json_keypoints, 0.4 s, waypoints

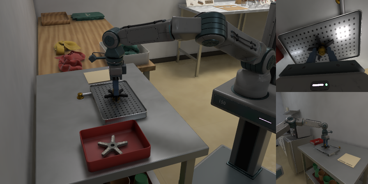R 579 -344 65, 1 -1 -100, -55 -84 0, 37. Camera 1133 405 561, -59 -65 -48, -74 67 0
{"arm": {"points": [578.1, -342.9, 184.9, 594.5, -319.8, 64.9, 563.4, -367.3, 65.0]}}

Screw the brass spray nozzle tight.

{"arm": {"points": [577.9, -342.7, 185.3, 568.5, -316.9, 65.1, 588.4, -370.1, 65.5]}}
